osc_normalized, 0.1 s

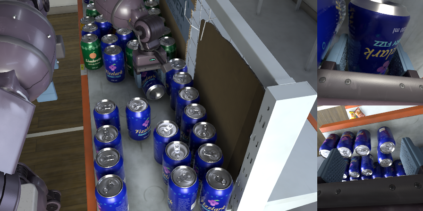R 442 -123 258, 0 0 -100, 0 100 0, 94. L 697 97 34, -4 -14 -99, -99 -13 6, 65. Camera 566 -676 683, 15 70 -70, 98 -20 0

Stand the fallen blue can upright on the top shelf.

[0.000, 0.000, 0.000, 0.000, 0.000, 0.000, -1.00, -0.013, 0.002, 0.031, 0.022, -0.033, -0.042, -0.18]
